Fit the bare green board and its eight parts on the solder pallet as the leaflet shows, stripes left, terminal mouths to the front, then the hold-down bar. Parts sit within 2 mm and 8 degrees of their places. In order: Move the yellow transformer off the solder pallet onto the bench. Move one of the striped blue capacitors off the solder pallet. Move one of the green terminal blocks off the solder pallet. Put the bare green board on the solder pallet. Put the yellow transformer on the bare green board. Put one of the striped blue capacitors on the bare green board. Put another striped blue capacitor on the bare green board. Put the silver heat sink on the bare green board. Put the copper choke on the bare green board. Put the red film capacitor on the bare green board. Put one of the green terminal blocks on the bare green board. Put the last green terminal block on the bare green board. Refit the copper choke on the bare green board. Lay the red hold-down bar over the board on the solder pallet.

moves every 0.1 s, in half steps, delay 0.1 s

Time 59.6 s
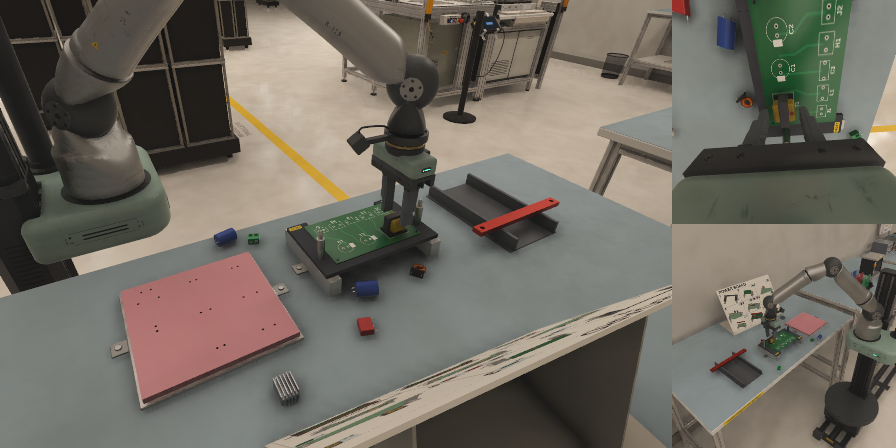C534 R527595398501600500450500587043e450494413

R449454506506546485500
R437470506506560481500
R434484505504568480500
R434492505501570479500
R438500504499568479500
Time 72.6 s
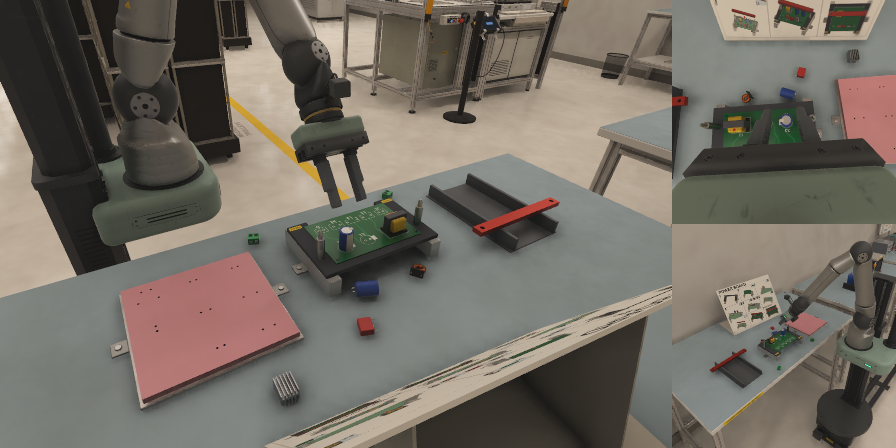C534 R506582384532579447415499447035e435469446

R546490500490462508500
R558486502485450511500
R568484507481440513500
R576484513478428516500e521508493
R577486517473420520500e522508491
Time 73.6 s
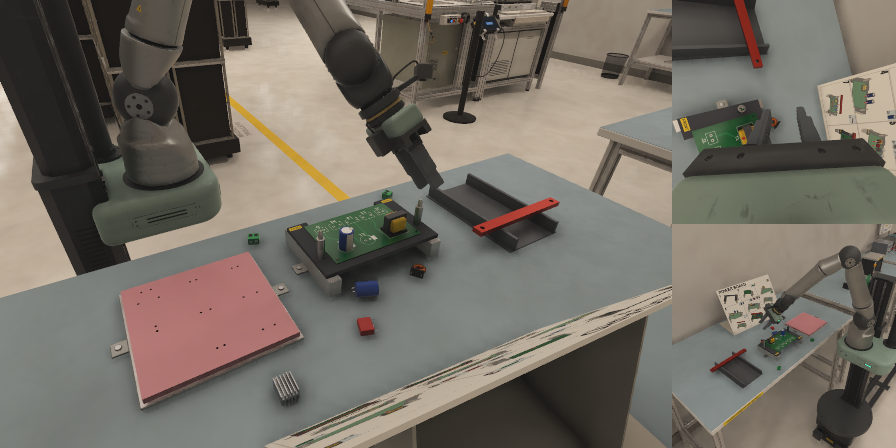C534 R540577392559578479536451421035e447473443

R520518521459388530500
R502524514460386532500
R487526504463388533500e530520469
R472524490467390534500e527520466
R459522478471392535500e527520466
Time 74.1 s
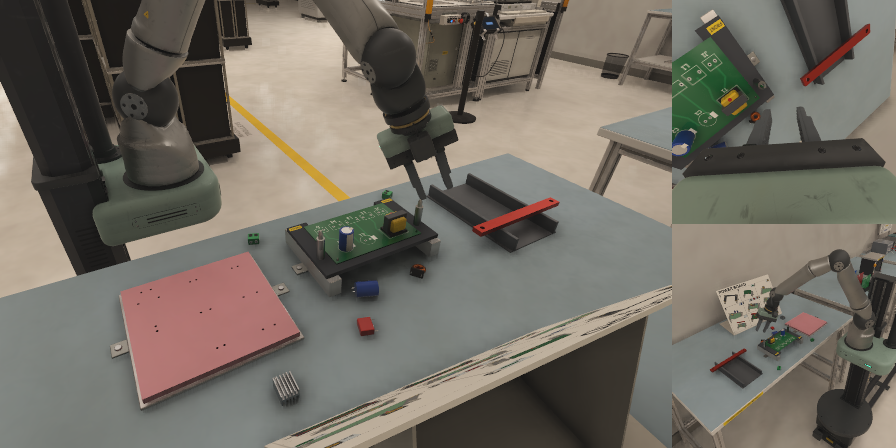C534 R542583396541591504590459517035e456478437

R451520468476396535500e527520466
R446516457480404536500e525522467
R443510447487412536500e523522467
R441502444491420537500e519520468
R445496442493430536500e516518472
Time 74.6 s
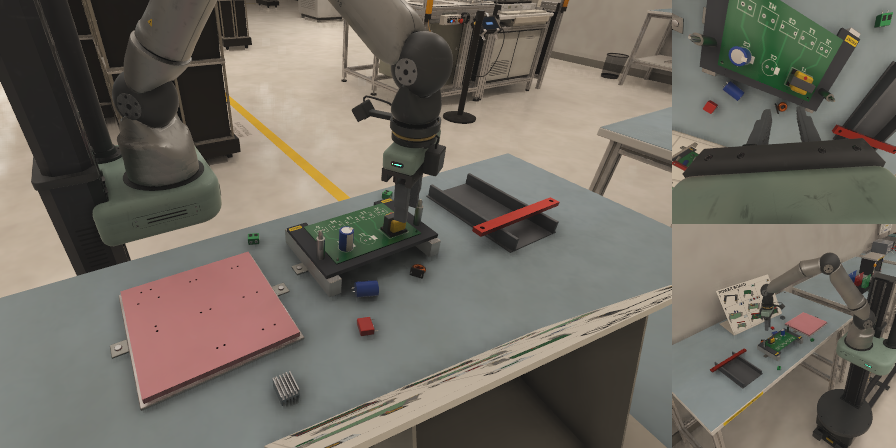C534 R527587384501600507544493590035e462483427

R450492445496438533500e515516474
R456490449499448530500e511514475
R460488456500458525500e508512480
R468488462501468521500e506510485
R478490471499476517500e504508488
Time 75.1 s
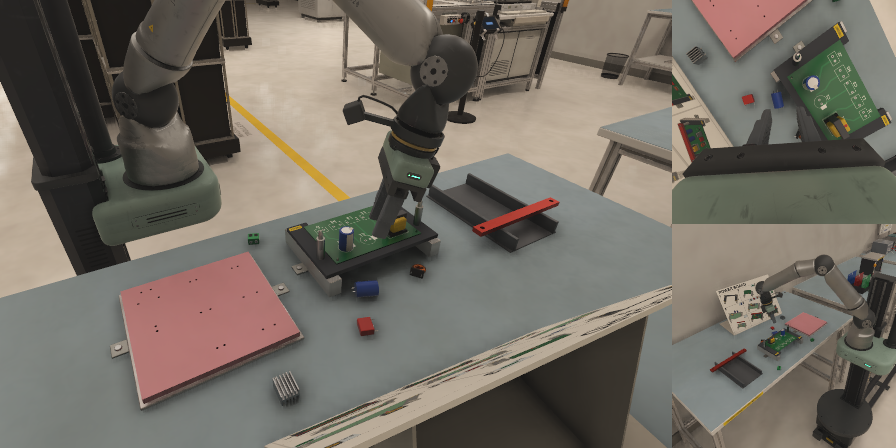C534 R515584370473596498495501600035e465488420

R485494480499484511500
hold
R497500499501498502500
R500500500
hold
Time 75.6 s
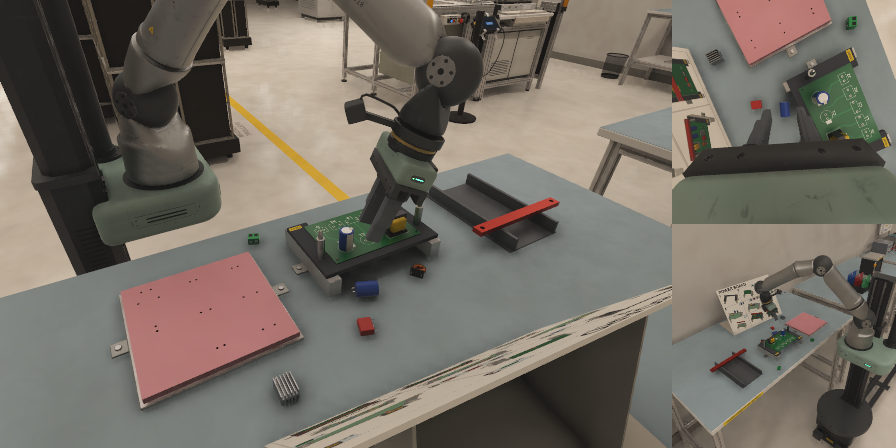C534 R512583367466594495485500599035e466489418

hold
R500528500500502500496
R500558500
R500576500
R500574500
R500562500
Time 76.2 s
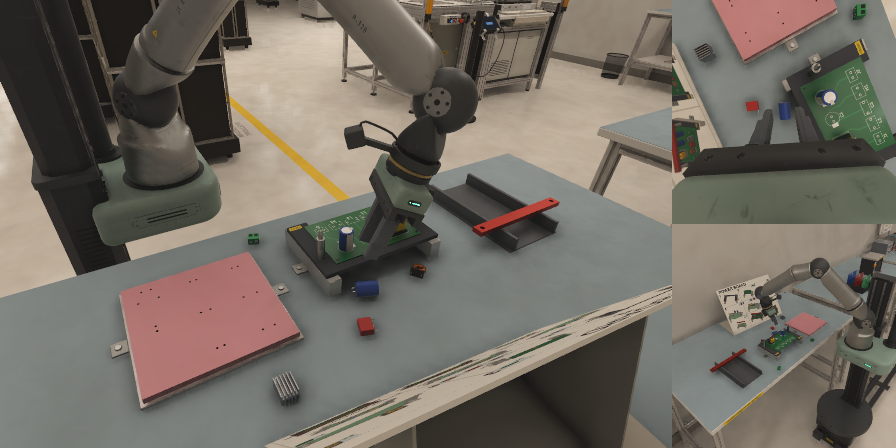C534 R512593367466594495486500599031e470492417

R500546500
R500524500497500499500
hold
hold
hold
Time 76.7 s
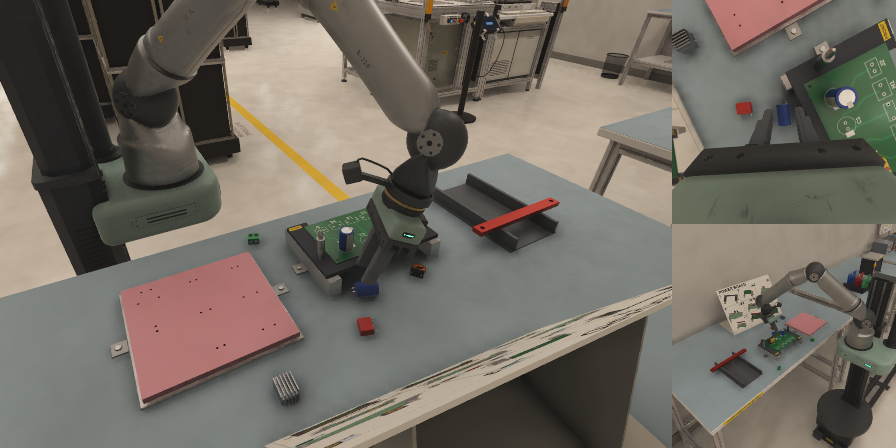C534 R512604367466594494486501599031e473497415

hold
R500500500
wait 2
R499524498502500499500
R499546496503498501500
R499548498
R500538500
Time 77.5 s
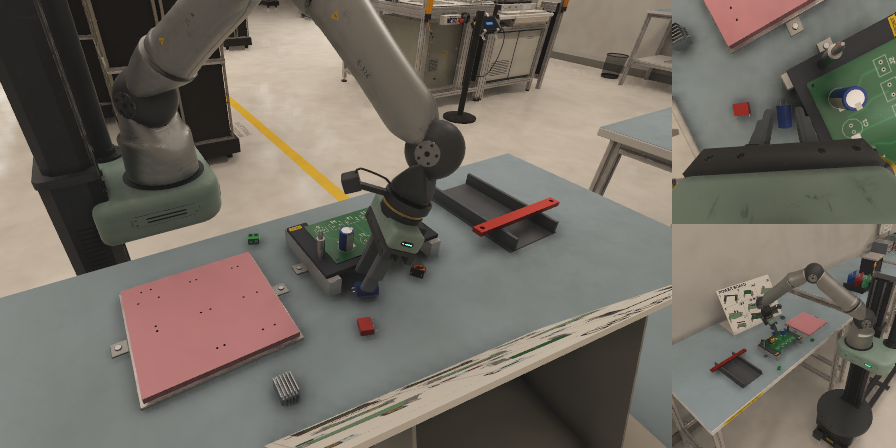C534 R512609366466594495485500599031e475499414

R500520500
R500506500
R500500500
R500500500499500498486
hold
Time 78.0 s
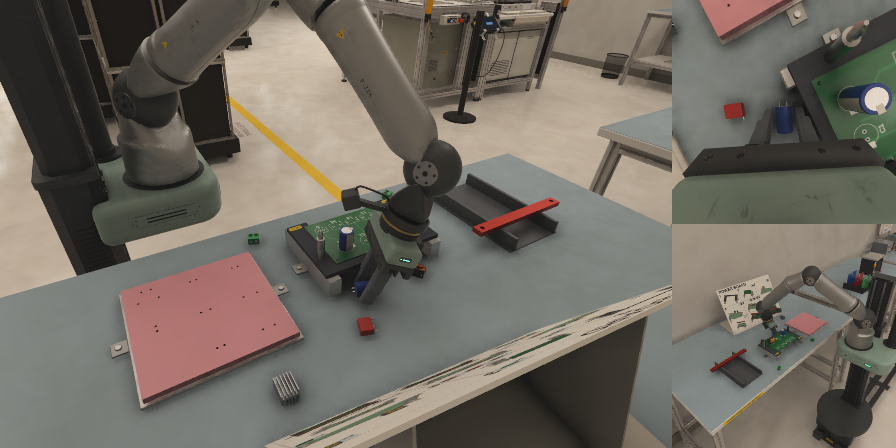C534 R512614366466594495485500599031e477502413

hold
hold
R500486500
R500464500
R500452500
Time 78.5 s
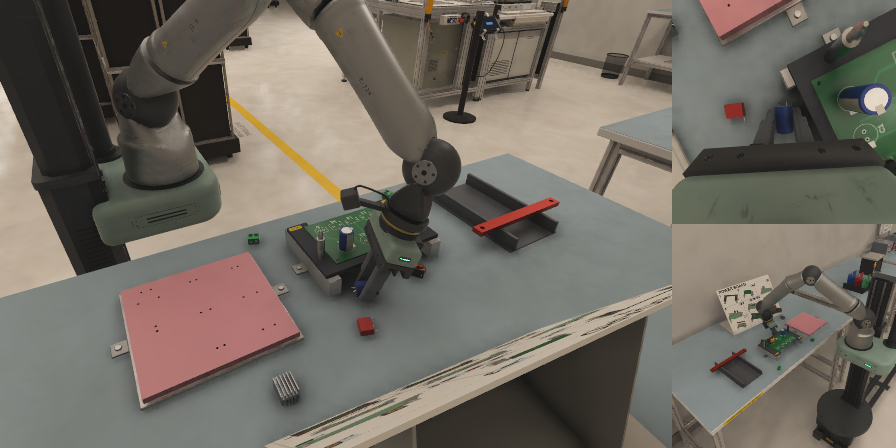C534 R512613366466594495485500599024e476501413

R500458500
R500472500
hold
hold
R500500500
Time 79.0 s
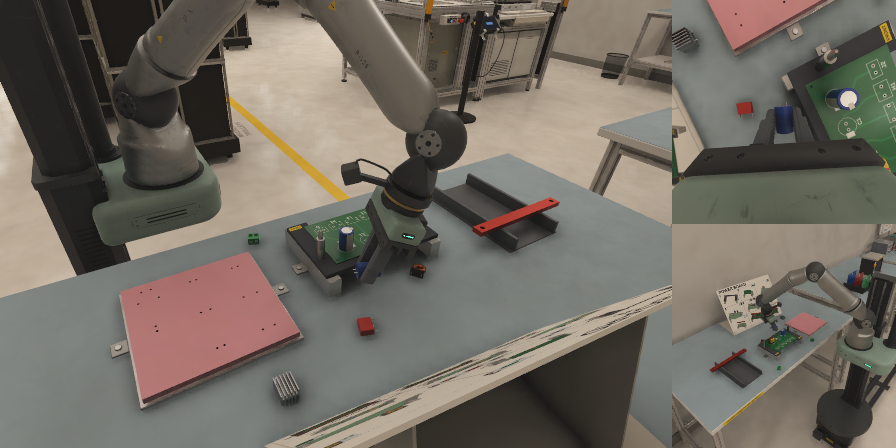C534 R512604366466594495485500599024e473496415

hold
R508498497500490500500
R522498491498470501500
R535504486496452499500
R543512484493440498500
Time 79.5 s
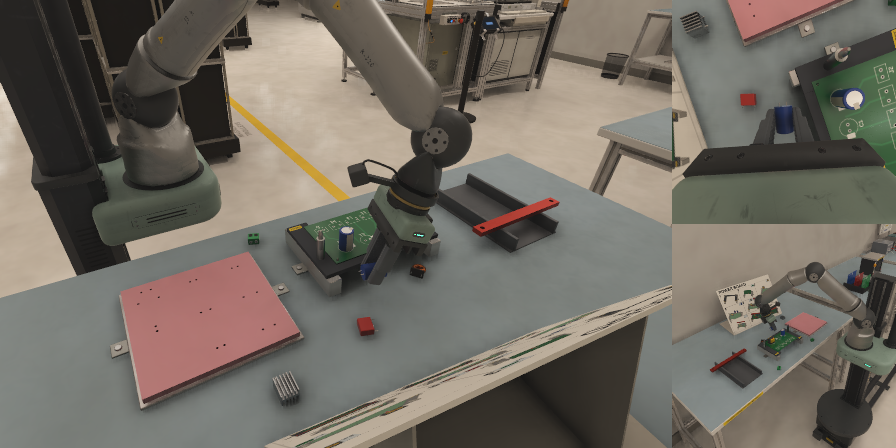C534 R515603365468594489470501595024e473497415

R545518483494434496500
R542520486494436496500
R532520489495448497500
R525520494497462497500
R515514495499476498500
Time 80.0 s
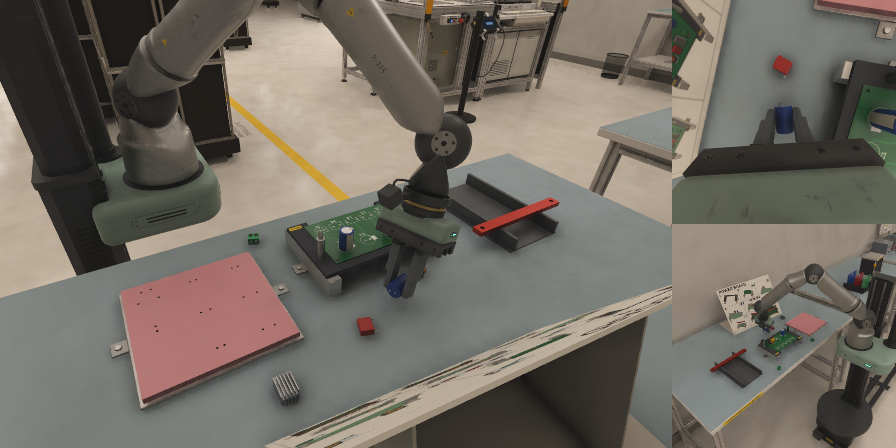C534 R526608361481594470425506566024e475498416

hold
R500502500499498498500
hold
R500500500500500500500
hold
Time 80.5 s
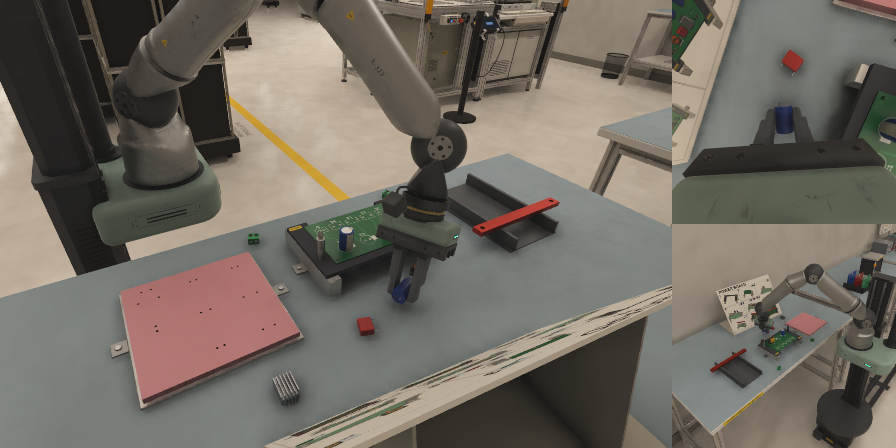C534 R527610361485594469420507560024e475498416

R500506500
R501510502
R501510502
R500510500500498500500
R500510500
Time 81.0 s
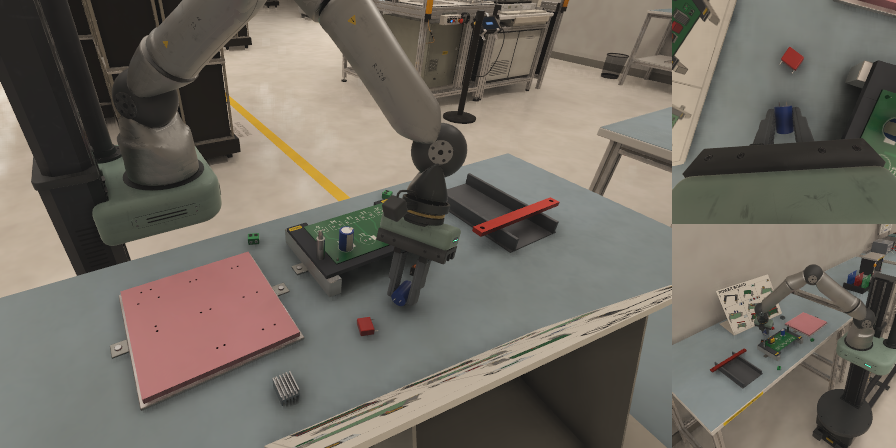C534 R527612361485594469420507560024e476499416

R500510500
R500510500
R500508500
hold
hold
R500500500
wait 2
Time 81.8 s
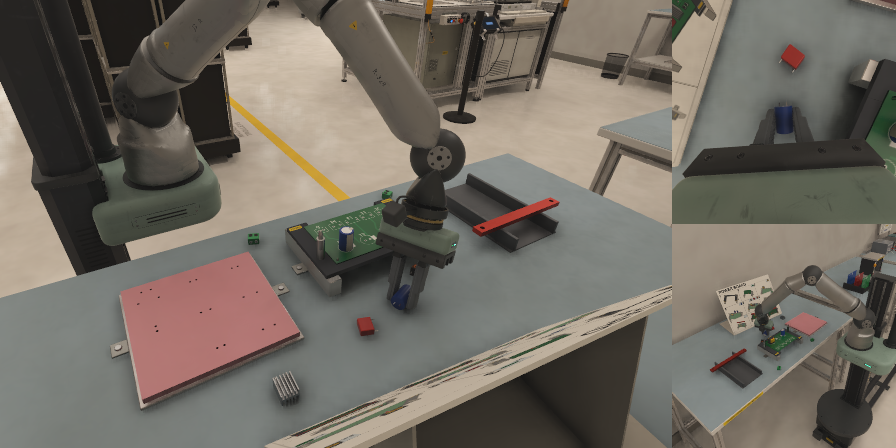C534 R527614361485594469420507559024e477500416

hold
R500500500500500500512
hold
hold
hold
R500494500
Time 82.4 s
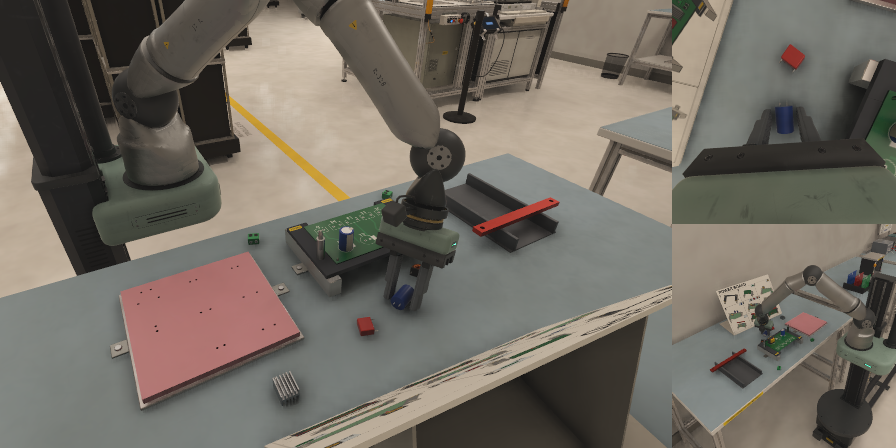C534 R527614361485594468420507559035e477500416

R500472500
R500458500502506499500
R499462503506522498500
R499478504509542495500
R500490506510558491500
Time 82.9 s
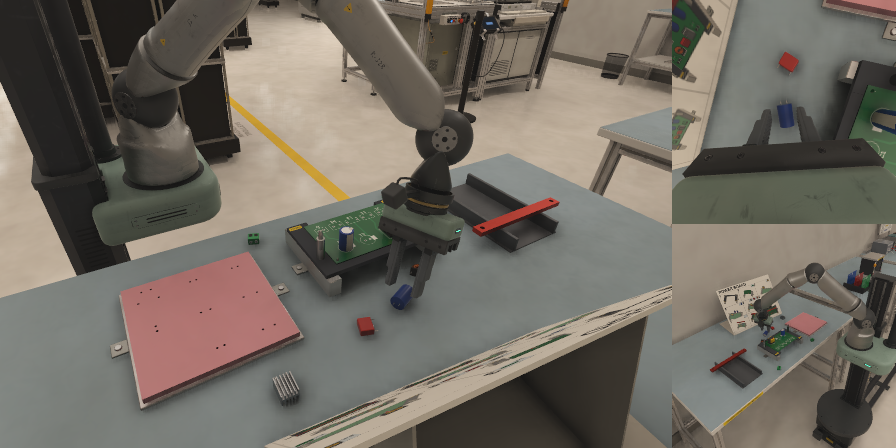C534 R527606362483595473427506568036e474498416

R500498506509566489500
R502500506508570487500
R502500506506570485507
R502498506506570485500
R504498505503570484500
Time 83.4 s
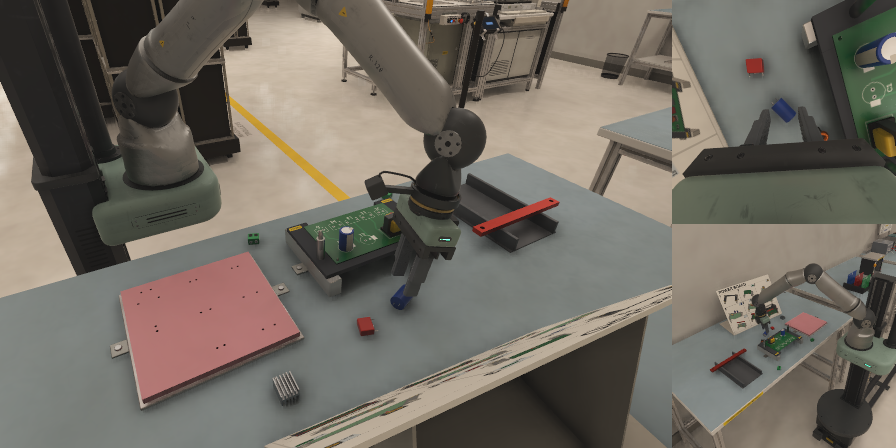C534 R527605363483598491483506598043e475499413

R505498503501568483500
R505498503499568484500
R504498501497570484500
R506500500495570485500
R504498501493568485500
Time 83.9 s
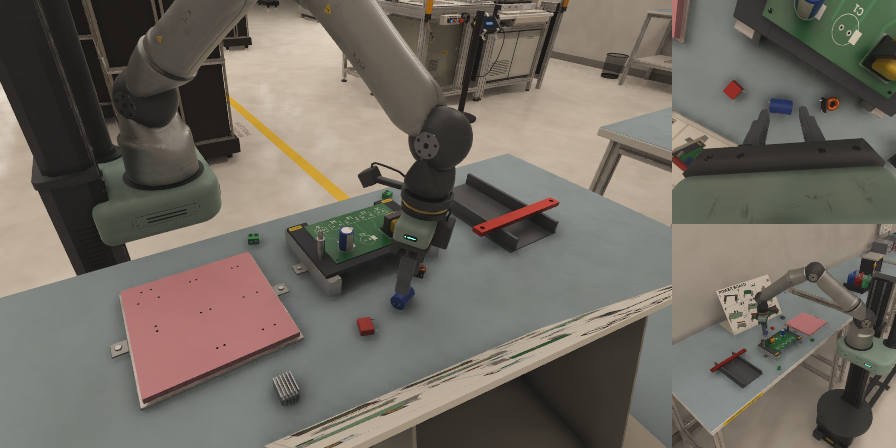C534 R528605364496600498549504587043e473497414

R504498499489568487500
R501498497488570489500
R501498497488570489500
R501498497487570492500
R501498497485568494500
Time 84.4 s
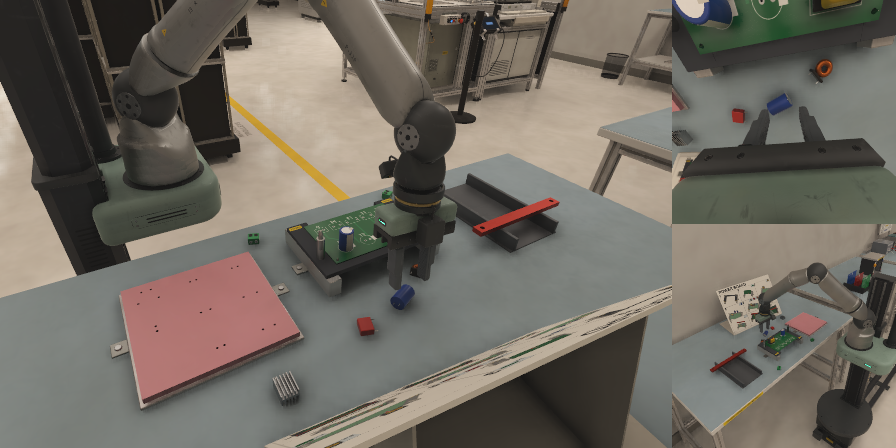C534 R529604363503599488592502538043e475495423

R499500498484568497500
R497498497484570497500
R497498497483570499500
R497498497484568501500
R497498499486562502500
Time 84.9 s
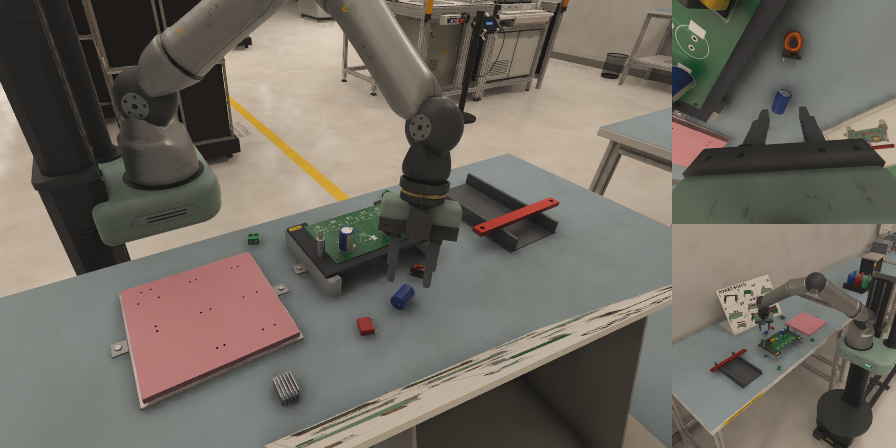C534 R529604362492596474596501473043e482501437

R496498499489552504500
R496500501491538505500
R498500501495524504500
hold
hold
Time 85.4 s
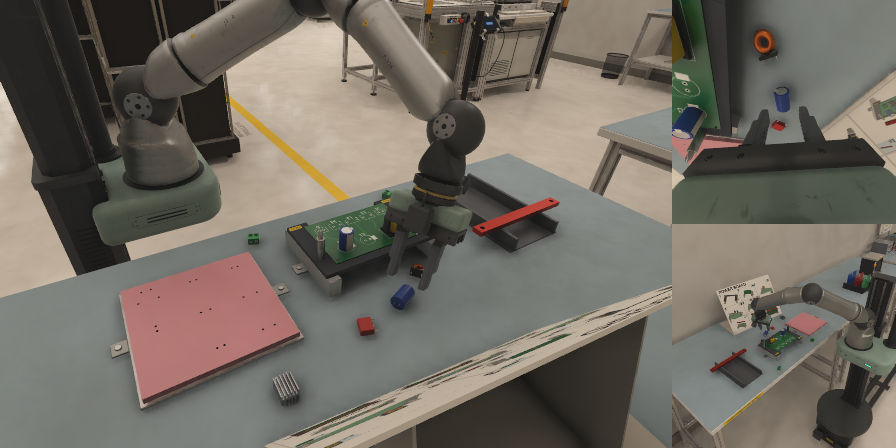C534 R528603363479594472580500440043e489510443

R500500500500500500500
hold
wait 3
R497516497
R492532496500498500500
R495538497
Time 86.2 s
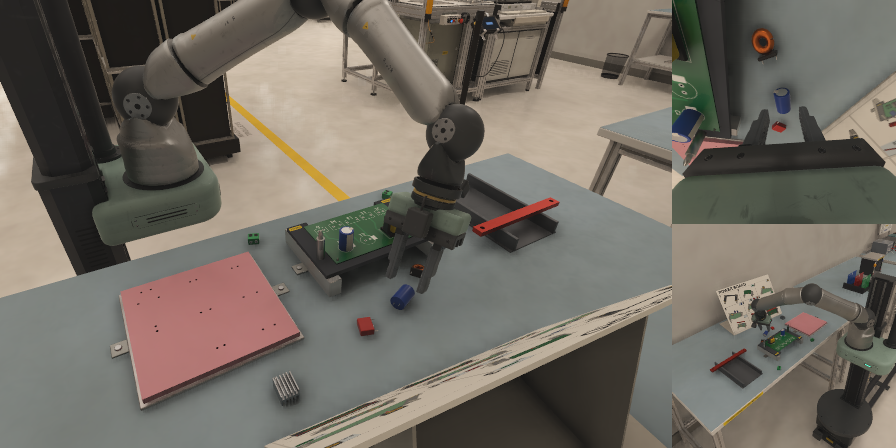C534 R527606362479594472580500440043e489511443

R498534501
R500528500
R499522498
hold
R500504500
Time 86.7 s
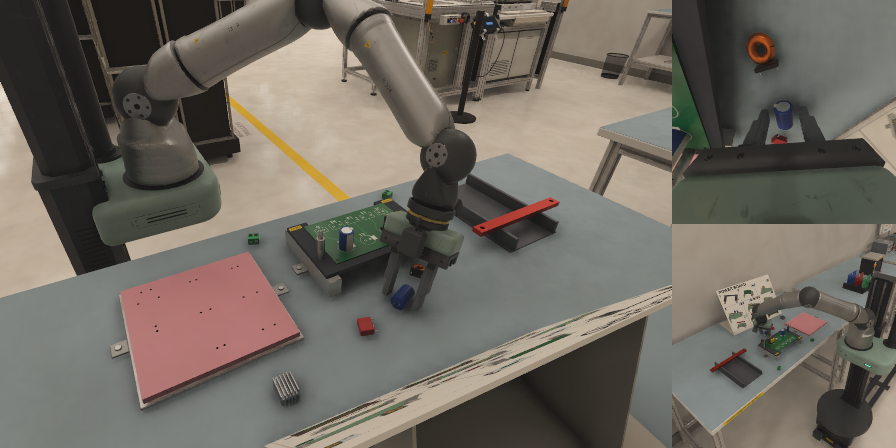C534 R527614362479594472580500440043e492515442

R500500500500500500475
hold
R500500500
hold
R500496500
R500476500
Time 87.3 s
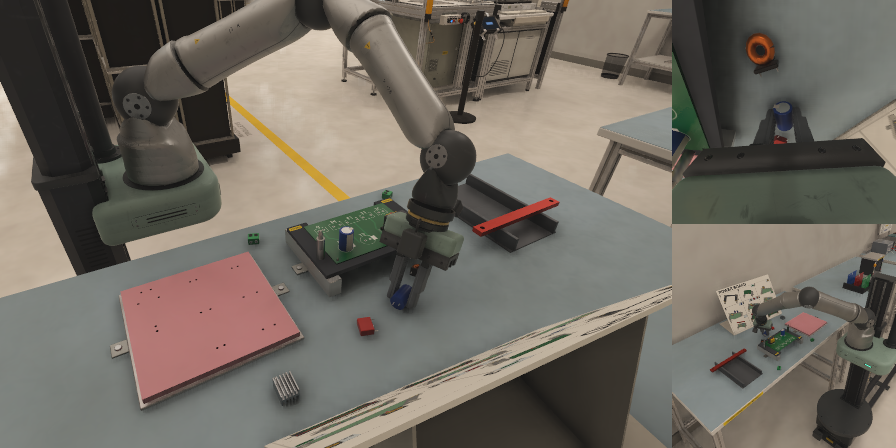C534 R527614362479594472580500440024e492515442

R500456500
R500452500
R501462502
R501480502
R500494500
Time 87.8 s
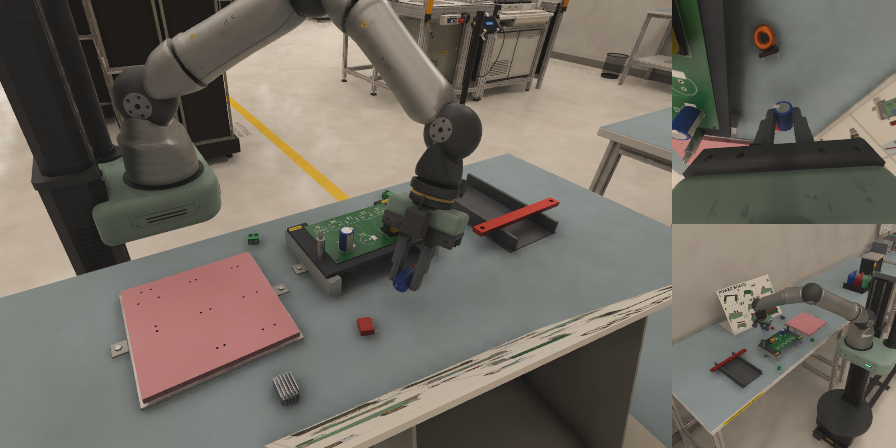C534 R527604362479594472580500440024e489510443

hold
hold
B499500500
B490500500
B476500500
B464500500
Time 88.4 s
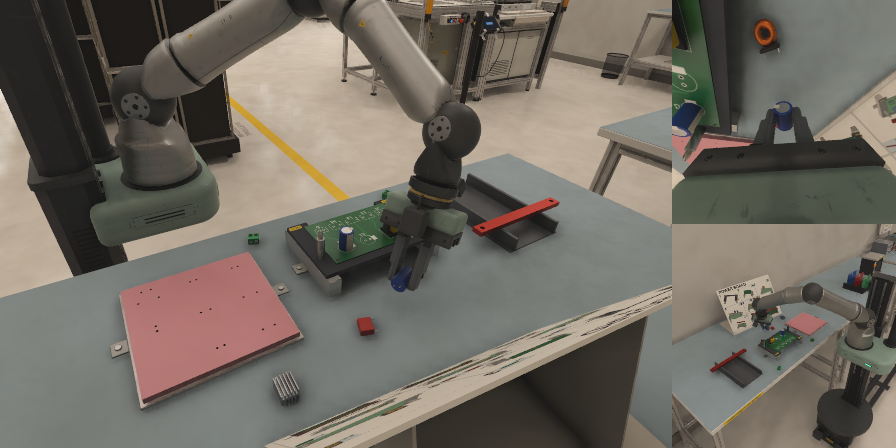C534 R525604361479593471580500440024e488510442

R497498499501500497500 B461500500
B468500500
R500500500500500500500 B483500500
hold
hold
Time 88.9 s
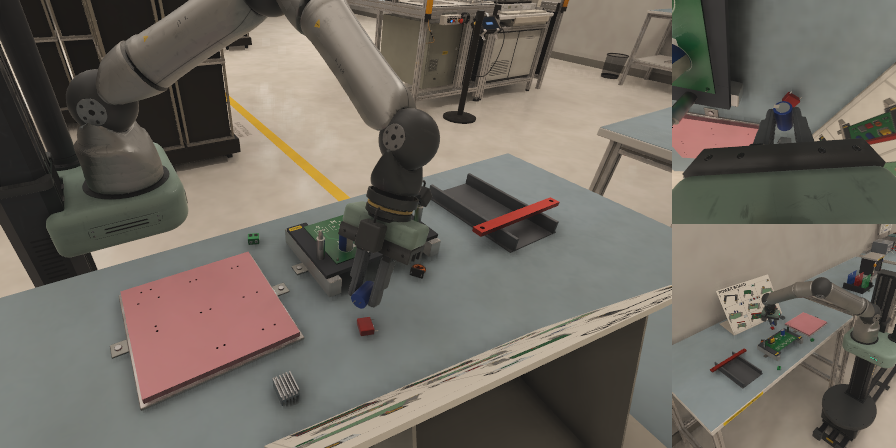C534 R511604352480594472580500440024e473510434

hold
R500500500
hold
hold
hold
R501490508505482496500
